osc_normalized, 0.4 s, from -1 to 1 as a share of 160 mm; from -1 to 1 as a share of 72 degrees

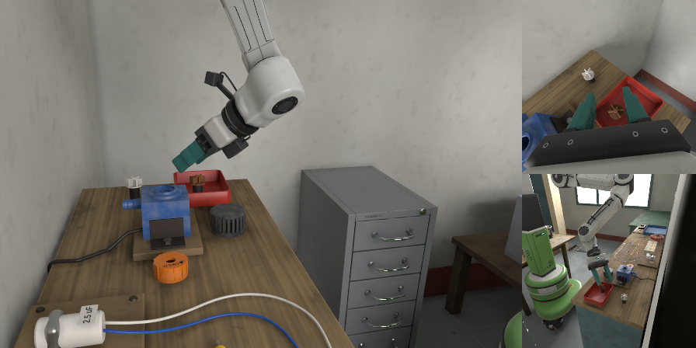R 728 -295 862, 61 -46 -64, -61 -80 0, 48. Camera 789 489 1100, -23 -92 -32, -97 24 2

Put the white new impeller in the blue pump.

[0.460, -0.047, 0.031, -0.007, -0.013, 0.007, -0.03]
